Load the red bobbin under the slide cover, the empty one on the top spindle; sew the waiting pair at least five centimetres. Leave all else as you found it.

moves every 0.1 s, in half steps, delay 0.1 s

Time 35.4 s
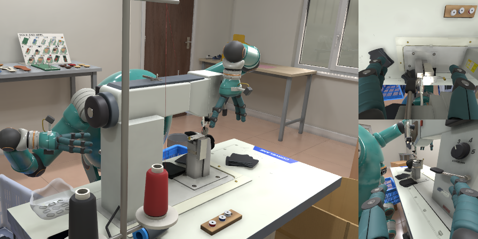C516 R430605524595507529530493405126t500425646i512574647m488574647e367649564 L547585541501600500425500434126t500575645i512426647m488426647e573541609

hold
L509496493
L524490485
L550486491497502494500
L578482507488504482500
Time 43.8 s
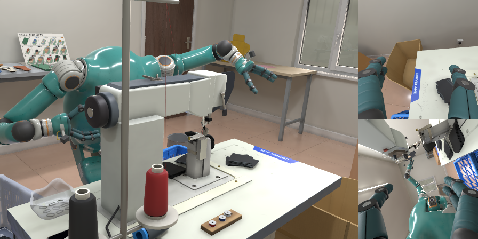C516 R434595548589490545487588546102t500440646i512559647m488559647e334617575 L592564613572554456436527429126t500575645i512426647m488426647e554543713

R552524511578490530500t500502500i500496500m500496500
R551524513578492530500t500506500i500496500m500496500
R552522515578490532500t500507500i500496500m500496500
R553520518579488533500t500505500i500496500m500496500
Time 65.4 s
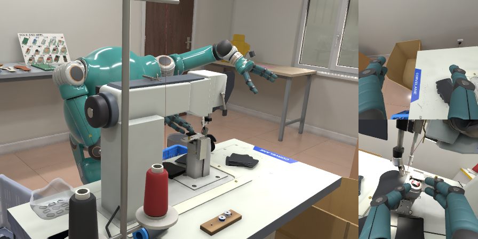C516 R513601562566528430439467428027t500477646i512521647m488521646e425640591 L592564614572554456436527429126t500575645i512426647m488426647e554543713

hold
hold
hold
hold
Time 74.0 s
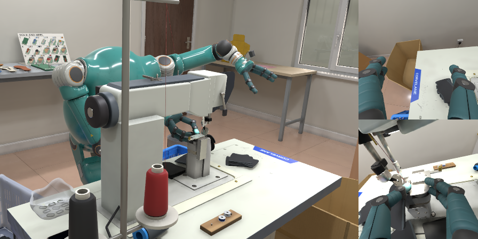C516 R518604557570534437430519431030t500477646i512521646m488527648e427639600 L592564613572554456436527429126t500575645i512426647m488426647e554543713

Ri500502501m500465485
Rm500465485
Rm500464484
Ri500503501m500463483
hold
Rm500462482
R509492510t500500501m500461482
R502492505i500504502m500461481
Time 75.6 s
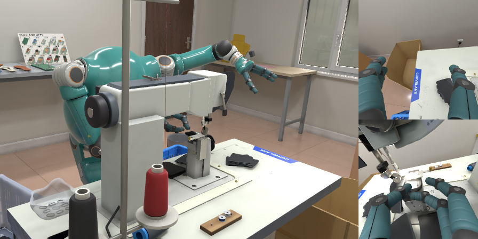C516 R507601559571532438431518430014t500478645i512522647m488496635e421642600 L592564614572554456436527428126t500575645i512426647m488426647e554543713

R453558463479502515500i500499500m500524511e416526472
R467560443477496519500m500515506e425516447
R491556427482490523500m500508503e447504430
R514548419486486522500e472492421
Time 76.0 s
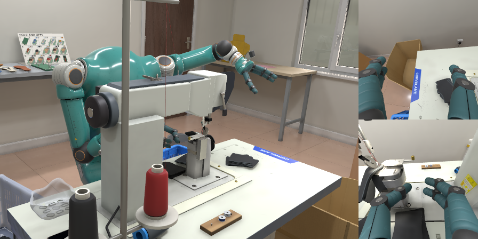C516 R500614547568532434431497427026t500478645i512521647m488519646e405645590 L592564614572554456436527429126t500575645i512426647m488426647e554543713

R531536415490486520500e493482417
R541526417493486517500e510476420
R546522420496488516500e522472427
R552520422496492514500e530470437
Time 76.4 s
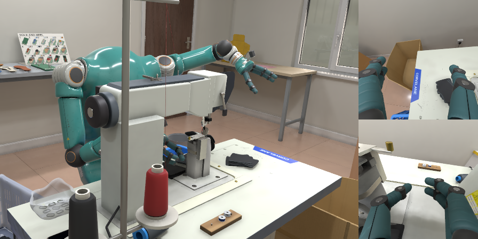C516 R508620532570537439440485422026t500478645i512521647m488520646e405642577 L592564613572554456436527429126t500575645i512426647m488426647e554543713

R556516423495494511500e536468445
R559516425496496509500e541466452
R560516428497498507500e545464458
R560516429495500507500e549462464
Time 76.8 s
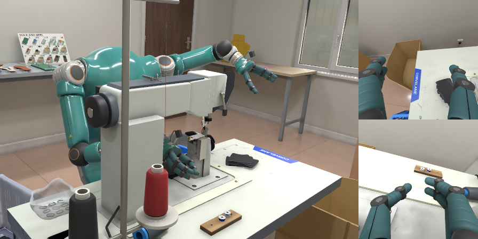C516 R520624515569541440444478420026t500478645i512521647m488520646e413635564 L592564613572554456436527429126t500575645i512426647m488426647e554543713

R561516430495500507500e552458468
R563516431495500507500e556454469
R556514439496498505500
R543512453498496504500
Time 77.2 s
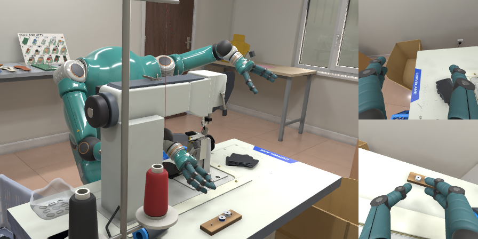C516 R534628499567542439446472421026t500478645i512521647m488520646e424626557 L592564613572554456436527429126t500575645i512426647m488426647e554543713

R528506468498498504500
R514502488
hold
hold
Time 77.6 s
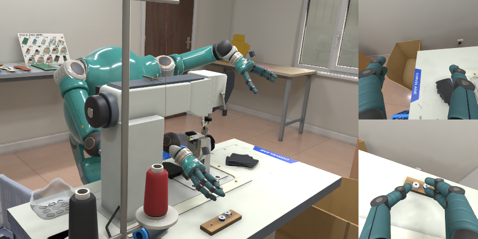C516 R539629494567543440447471420026t500478645i512521647m488520646e431620554 L592564613572554456436527429126t500575645i512426647m488426647e554543713

R500500500
R505502498501500498500
R519508495507504494500
R534512490511508489500
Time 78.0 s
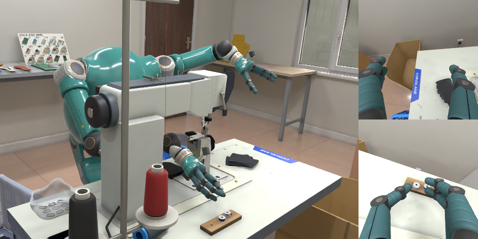C516 R541630493567543440446473420026t500478645i512521647m488520646e433619554 L592564613572554456436527429126t500575645i512426647m488426647e554543713

R548518483515510485500
R547522485517510485500
R529524493510506491500
R512522498
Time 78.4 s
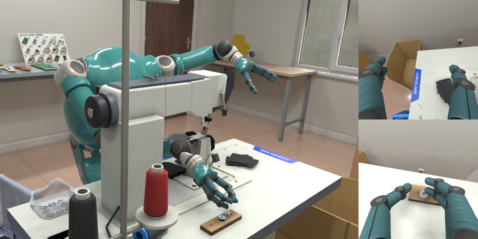C516 R549633490567543440439486422026t500478645i512521647m488520646e441614557 L592564614572554456436527428126t500575645i512426647m488426647e554543713

R503516499
R500510500
R500506500
R499508502502500501500m500501500
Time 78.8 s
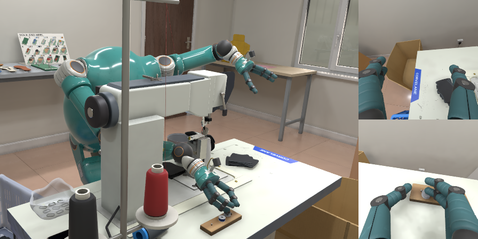C516 R550636490568542439439487422026t500478645i512521647m488521646e443613558 L592564614572554456436527429126t500575645i512426647m488426647e554543713

R500508506
R500508511
R499508513
R498504510m500498500
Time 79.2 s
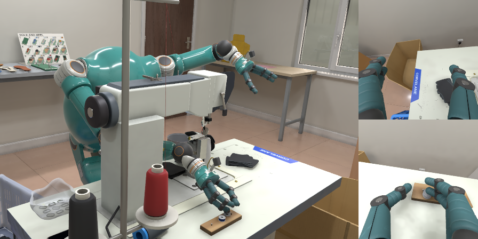C516 R550636492568542440439487422027t500478645i512521647m488523646e443614559 L592564614572554456436527429126t500575645i512426647m488426647e554543713

R498496506
R490488502498498504500
R475482503490494509500
R462480508486492514500e456522482
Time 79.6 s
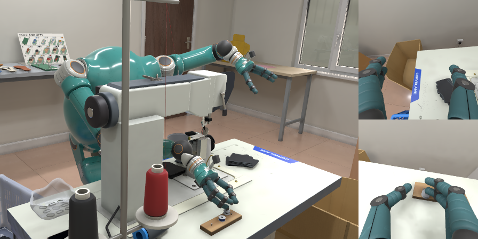C516 R547634493567543440441483421026t500478645i512521647m488521646e440616558 L592564613572554456436527429126t500575645i512426647m488426647e554543713

R459480509483490515500
R468484509486490512500
R483494504
hold
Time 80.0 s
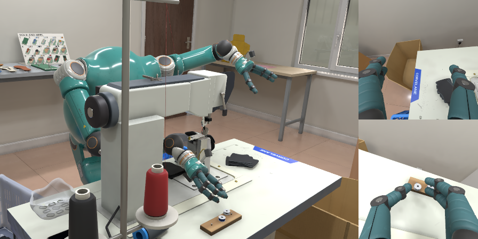C516 R541631495567543440447471420026t500478645i512521647m488521646e433619555 L592564613572554456436527429126t500575645i512426647m488426647e554543713

hold
hold
R507504494
R514510486501502503500
R524516478503504503500
